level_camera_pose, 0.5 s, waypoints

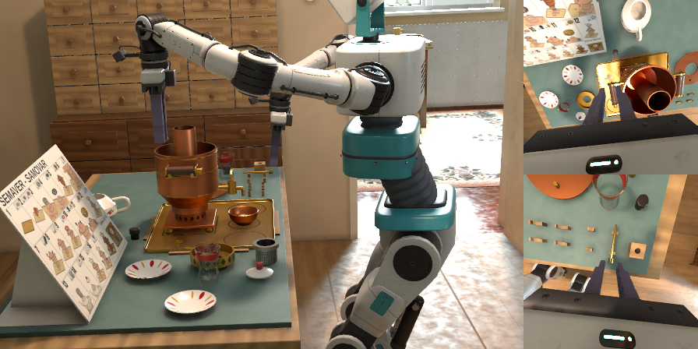R 12 613 2252, -14 99 0, 0 0 100, 27. L -258 390 1701, 0 100 0, 3 0 100, 26. Base. Camera 675, -1 28 96, 100 4 0
R503653813486599500500500600027 L435597675500600500503500600026 B500500500

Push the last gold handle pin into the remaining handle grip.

R502660813487599500501500600027 L435598675
